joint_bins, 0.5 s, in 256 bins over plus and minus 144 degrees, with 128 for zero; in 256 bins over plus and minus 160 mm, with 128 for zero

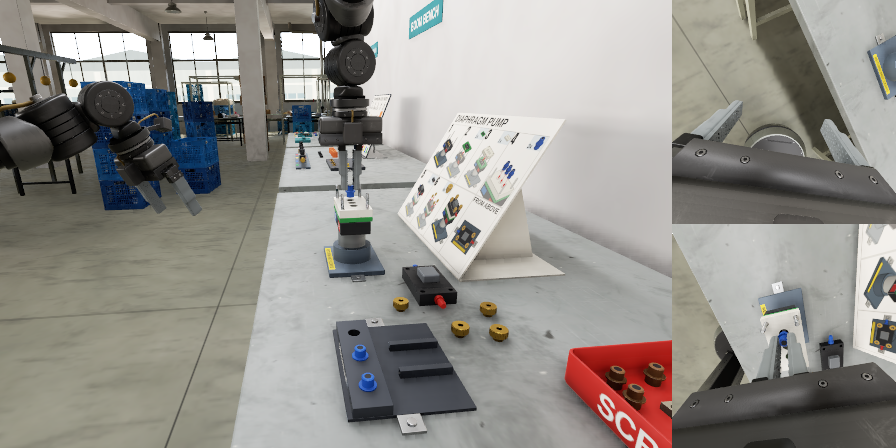R joints 84 4 -114 55 -66 8 104, 616 -118 151, 0 0 -100, 64 -77 0, 11. L joints -6 2 -16 121 0 -91 16, 427 157 111, 40 -11 -91, -3 -99 11, 110. Torso joints 910. Base. Camera -7 -512 298, 79 54 -29, 56 -83 -2

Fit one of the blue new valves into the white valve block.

127 128 128 127 128 128 127 0 128 128 128 128 128 128 128 255 128 128 128 128
